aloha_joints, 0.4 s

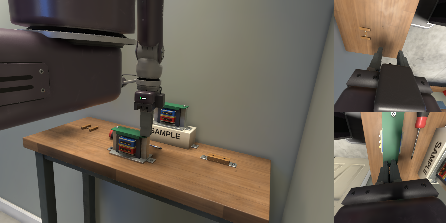R joints -16 38 36 95 0 12 92, 396 -95 91, 0 0 -100, 97 24 0, 8. L joints 4 22 41 102 -1 15 -93, 382 213 148, -1 0 -100, -100 0 1, 43. Torso joints 853. Base. Camera -141 -394 323, 88 39 -27, 42 -90 7
[0.071, 0.386, 0.711, 1.780, -0.021, 0.268, -1.625, 0.45, -0.272, 0.655, 0.626, 1.659, 0.003, 0.203, 1.597, 0.08, 0.853, 0.000, 0.000, 0.000]

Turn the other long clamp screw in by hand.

[0.071, 0.386, 0.711, 1.781, -0.021, 0.267, -1.625, 0.45, -0.274, 0.650, 0.635, 1.654, -0.011, 0.208, 2.575, 0.00, 0.853, 0.000, 0.000, 0.000]
